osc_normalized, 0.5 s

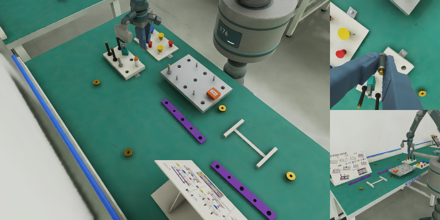R 550 -146 963, 1 -1 -100, 93 36 1, 10. Base. Camera 942 549 1652, -31 -45 -84, -79 61 -3

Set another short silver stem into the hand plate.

[-0.382, 0.598, 0.061, 0.000, 0.000, 0.000, 1.00, 0.000, 0.000, 0.000]
